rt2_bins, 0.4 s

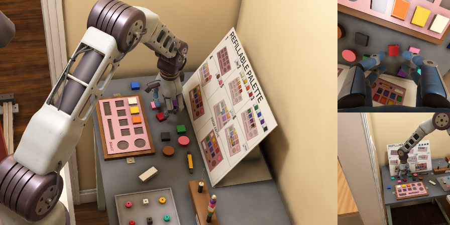R 716 432 47, 1 0 -100, -31 95 0, 36, tips 18 -26 147, 18 26 147, -18 26 147, -18 -26 147. Base. Camera 373 -773 1401, 19 65 -74, 98 -21 6

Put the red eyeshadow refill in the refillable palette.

0 128 128 127 127 129 130 181 128 128 128 128 128 128 128 128 128 128 128 128 128 128 128
